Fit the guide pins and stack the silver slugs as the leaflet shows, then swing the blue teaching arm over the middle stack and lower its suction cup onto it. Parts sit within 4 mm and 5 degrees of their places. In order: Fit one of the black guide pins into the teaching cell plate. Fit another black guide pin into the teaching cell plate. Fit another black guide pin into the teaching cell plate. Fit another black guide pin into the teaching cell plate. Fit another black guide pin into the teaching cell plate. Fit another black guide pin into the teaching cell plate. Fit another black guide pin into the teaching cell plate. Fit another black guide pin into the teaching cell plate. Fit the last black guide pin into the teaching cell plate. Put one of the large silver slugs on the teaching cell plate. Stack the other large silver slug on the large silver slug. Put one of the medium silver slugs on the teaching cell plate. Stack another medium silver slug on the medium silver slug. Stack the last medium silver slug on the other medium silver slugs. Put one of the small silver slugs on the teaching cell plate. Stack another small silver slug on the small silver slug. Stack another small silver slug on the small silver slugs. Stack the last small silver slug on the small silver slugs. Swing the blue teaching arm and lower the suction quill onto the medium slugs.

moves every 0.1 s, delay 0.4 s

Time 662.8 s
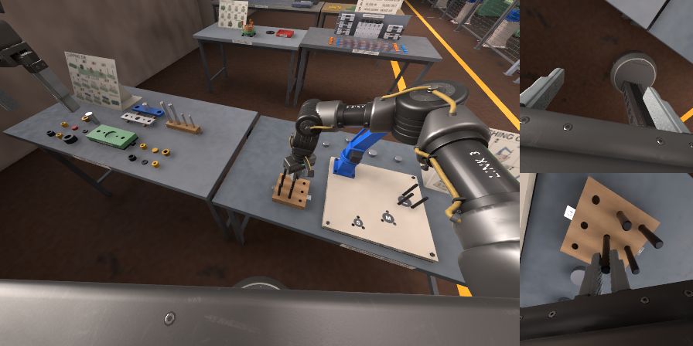C552 R536643354500600500408500460011e583548327 L393546325500600500600500498110e382474261 E502552

R554500478
R553498478
R554498479
R555498479e546495467
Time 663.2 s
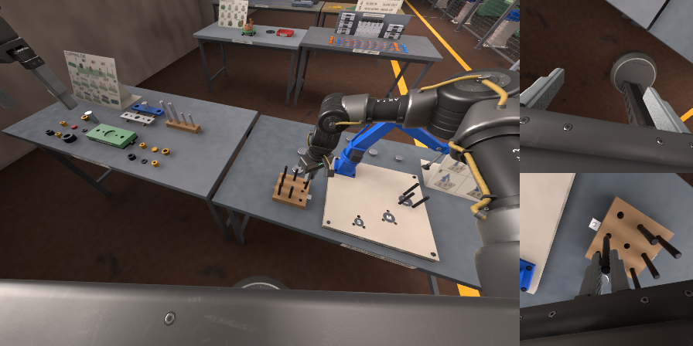C552 R550638349500600501408500460011e599542322 L393545325500600500600500498110e383473261 E502552

R554498479e541496466
R554499478500501500500e541497462
R555499478
R554499479
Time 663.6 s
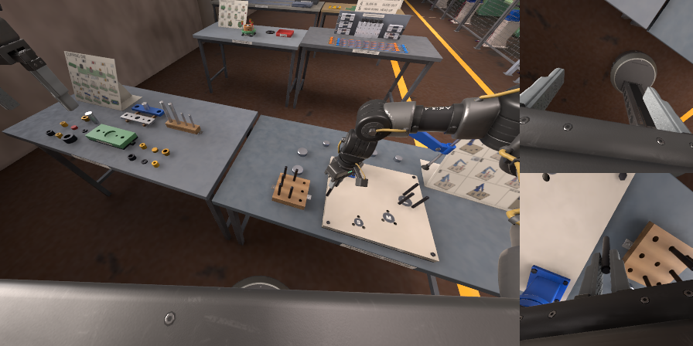C552 R573638340500600500408500460011e619542311 L393546325500600500600500498110e383473261 E502552

R554500479
R554501479
R553502479
R553502479e521503459
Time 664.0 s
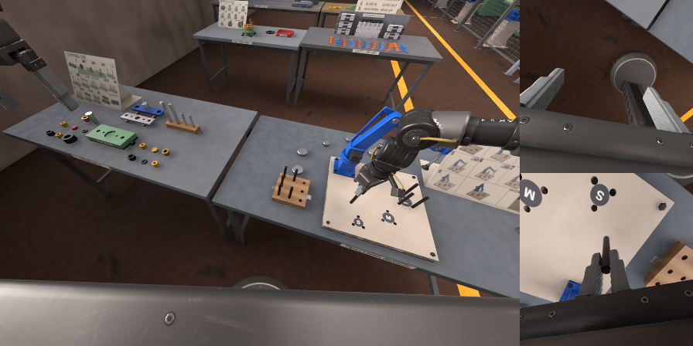C552 R595638332500600501408500460011e636541296 L393546325500600500600500498110e382473261 E502552

R552503479e518503461
R545502482e513503468
R535501486
R522501492
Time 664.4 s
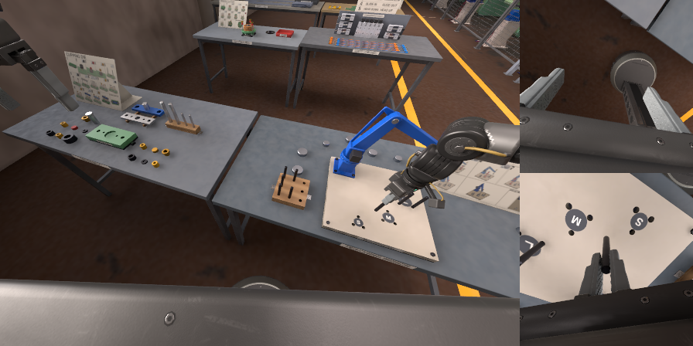C552 R617638324500600500408500460011e648543279 L393546325500600500600500498110e382473261 E502552

R509500496
hold
hold
hold
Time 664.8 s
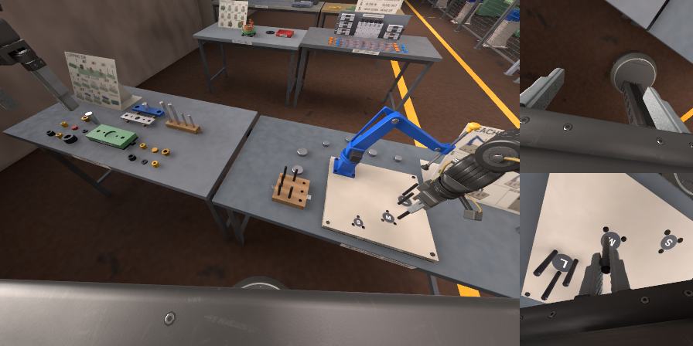C552 R635639317499600500408500461011e654544265 L393546325500600500600500498110e382473261 E502552

R494505499
R488511498
R490516499
R495517500500499500500
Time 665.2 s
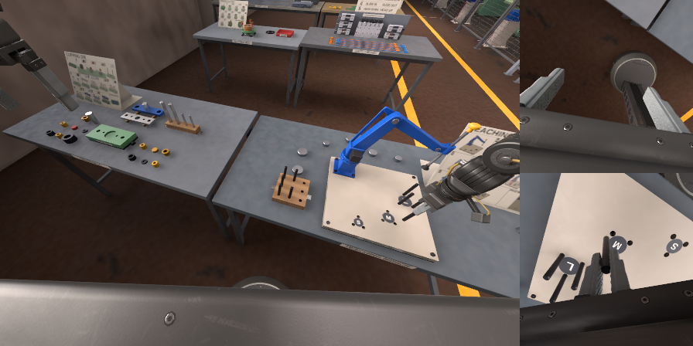C552 R638639316500600500408500461011e655545263 L393546325500600500600500498110e383473261 E502552

R499516500
R500515500e500510503
R500515500
R500514500
